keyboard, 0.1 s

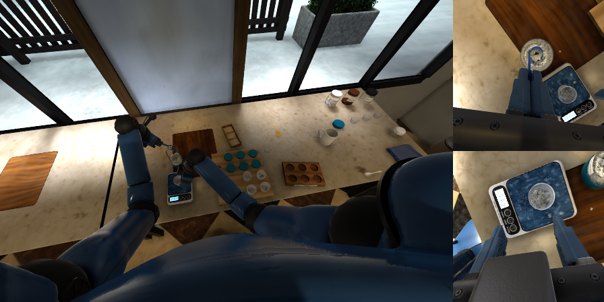R -213 763 329, -42 91 0, 0 0 100, 66. L -335 663 473, 12 94 33, 81 10 -57, 6. Base. Head -10 57. Camera 922, 0 84 54, 100 0 0

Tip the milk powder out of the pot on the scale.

L> x6
